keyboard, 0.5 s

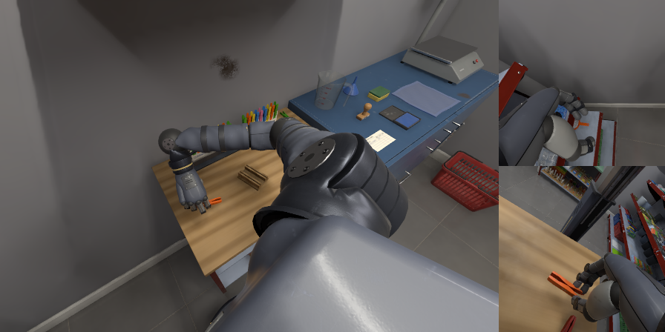R -149 600 318, 1 100 1, 43 0 -90, 9, tips 16 33 123, 24 58 125, 6 56 125, -10 40 63, -21 39 56. L -610 453 -108, 0 100 0, 93 0 -35, 36, tips 15 -21 124, 24 -72 125, 6 -73 125, -10 -40 66, -21 -39 60. Base. Head -58 52. Camera 664, 0 79 62, 100 0 0

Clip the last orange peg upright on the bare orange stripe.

R> a121 r22 s38 k3 e29 j15 x9 index 0 -1 -1 middle 0 -1 -1 ring 0 1 -4 little -1 1 -4 L> x1
